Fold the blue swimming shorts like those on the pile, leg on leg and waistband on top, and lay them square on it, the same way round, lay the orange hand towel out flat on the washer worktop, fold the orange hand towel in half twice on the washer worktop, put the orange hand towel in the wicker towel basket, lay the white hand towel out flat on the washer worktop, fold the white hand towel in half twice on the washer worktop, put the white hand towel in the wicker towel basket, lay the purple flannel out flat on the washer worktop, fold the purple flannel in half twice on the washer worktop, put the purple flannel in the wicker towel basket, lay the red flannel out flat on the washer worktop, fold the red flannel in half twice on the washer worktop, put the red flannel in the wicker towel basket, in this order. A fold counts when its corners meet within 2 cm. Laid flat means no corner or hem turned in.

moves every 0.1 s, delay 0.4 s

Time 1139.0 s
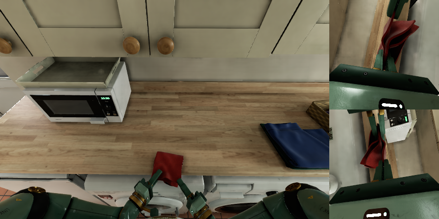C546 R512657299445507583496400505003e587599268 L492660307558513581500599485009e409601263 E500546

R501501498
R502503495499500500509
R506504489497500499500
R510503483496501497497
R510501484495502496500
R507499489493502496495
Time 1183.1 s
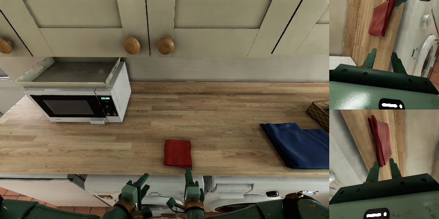C546 R523655308498529596500404529029e585603262 L479650295538554576501581442043e391593257 E500546

R502492502495500500491
R503490505493500500500
R504489507492500500495
R504490509492500500500
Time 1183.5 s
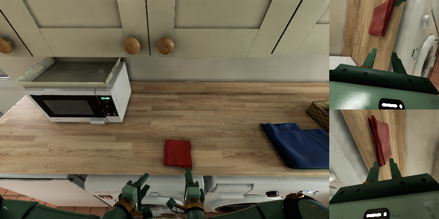C546 R523655308498529596500404529028e585602262 L479650295538554576501581442043e391593257 E500546

R503491511492500500497
R503493514492500500500
R502494515493500500497
R502496514494500500500
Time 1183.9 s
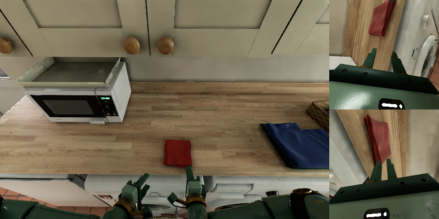C546 R524651310498539592500408539015e590599266 L479650295538553576501581442043e391593257 E500546

R501497513494500500500
R501498511496500500500e501492511
R500499508497500500500
hold
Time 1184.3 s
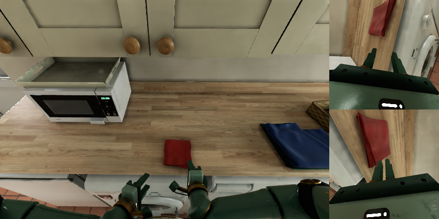C546 R525648316498549587500413549009e593594270 L479650295538553576501581442043e391593257 E500546

R500500501
hold
hold
R497500504498500500503
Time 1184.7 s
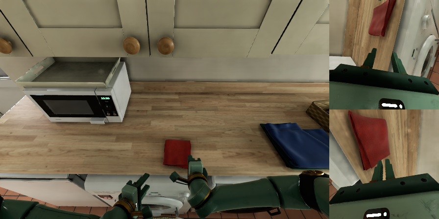C546 R526647320498554584499416554009e593592273 L479650295538554576501581442043e391593257 E500546

R493501508495500500503
R490502510492500500495
R490502512491500500488
R489503512491500500500
R489503511491500500500
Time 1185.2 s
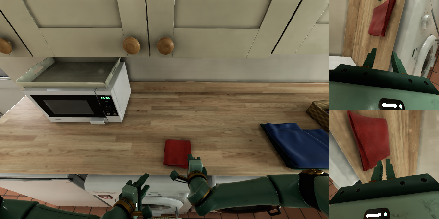C546 R525648321498556583499417556012e592592275 L479650295538553576501581442043e391593257 E500546

R490503510490500500500
R491503510490500500500
R491505510490500500500
R490506510490500501500
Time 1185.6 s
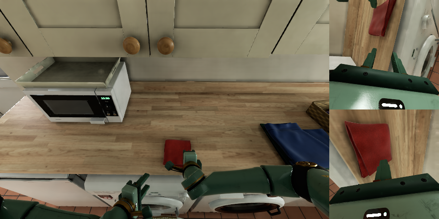C546 R521649326499565576499424565000e589590279 L479650295538554576501581442043e391593257 E500546

R492508508490500500500e489493513
R493509506490500500500
R496510503492500500500
R498509501494500500500
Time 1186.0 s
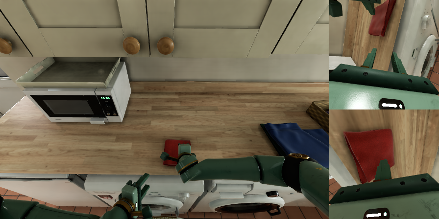C546 R516651331499576565499435576000e583588284 L479650295538554576501581442043e391593257 E500546

R500508500
R500506499498500500500
R500504499
hold
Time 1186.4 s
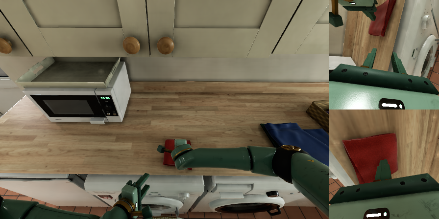C546 R513655333499584554499446584000e580586288 L479650295538554576501581442043e391593257 E500546

hold
hold
hold
R500501500
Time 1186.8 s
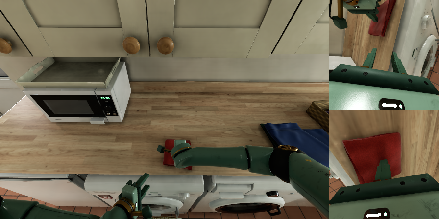C546 R513658333499586552499448586000e579586288 L479650295538554576501581442043e391593257 E500546

R500502500
R500502499
R500502499
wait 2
R500501500
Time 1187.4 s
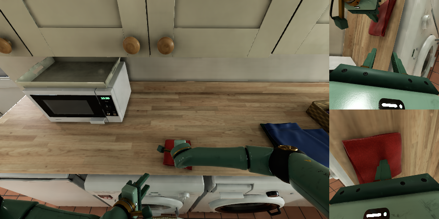C546 R513658333499585552499448585000e579587288 L479650295538553576501581442043e391593257 E500546

hold
hold
hold
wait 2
R499501498
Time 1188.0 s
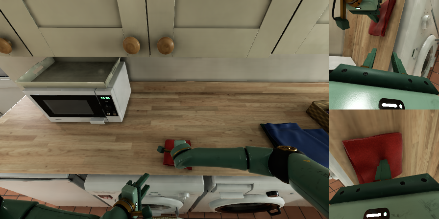C546 R513659333499585552499448585000e579587287 L479650295538553576501581442043e391593257 E500546

R498501497
R495500495
R494500493
R493501492
R493501492
R493500493
R492500493
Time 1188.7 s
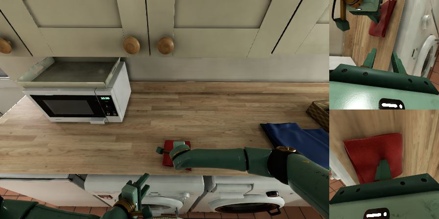C546 R512659332499585552499448585000e578587287 L479650295538554576501581442043e391593257 E500546

R492501492
R493501492
R493500493
R494500494
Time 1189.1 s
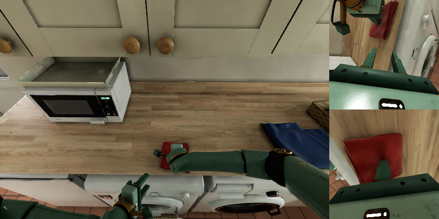C546 R509659328499585552499448585000e576589286 L479650295538554576501581442043e391593257 E500546

R495501495500501500500
R496501496
R497500497
hold
